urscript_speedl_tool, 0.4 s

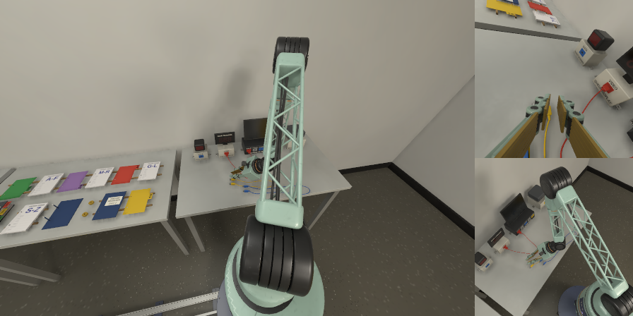R -26 834 715, -60 71 37, 28 -25 93, 19. Base. Camera 911, 0 69 73, 100 0 0

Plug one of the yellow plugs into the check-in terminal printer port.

speedl(in_tool([-0.022, -0.015, -0.009, 0.39, 0.49, -0.43]), a=5)
rq_move(227)
set_base([0.000, 0.000, 0.000])
